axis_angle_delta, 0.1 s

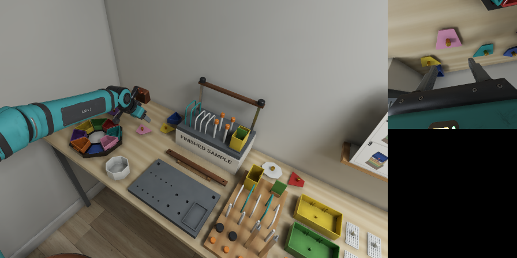R 808 -196 91, 50 -20 -84, 37 93 1, 74. Base. Camera 45 -512 764, 73 5 -68, 13 -99 7

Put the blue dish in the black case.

position: 4.7 -6.7 -0.1; rotation: -0.21 -0.24 -0.95 4.7
